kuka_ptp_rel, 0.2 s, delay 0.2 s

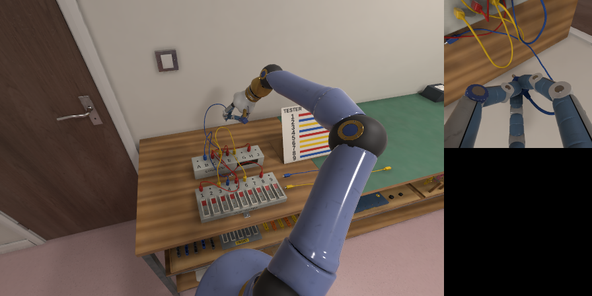R joints 57 50 69 76 -21 54 -44, 668 -75 1037, 44 41 -80, 58 56 60, 2, tips 0 -3 142, 12 2 145, -11 4 146. Torso joints 481. Base. Head -15 44. Camera 19 129 1509, 70 -19 -69, -26 -97 0

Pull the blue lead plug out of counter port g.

PTP_REL {A1 -7.33, A2 0.59, A3 -2.54, A4 -2.03, A5 -1.86, A6 -1.99, A7 4.73}
GRIP(9.3)
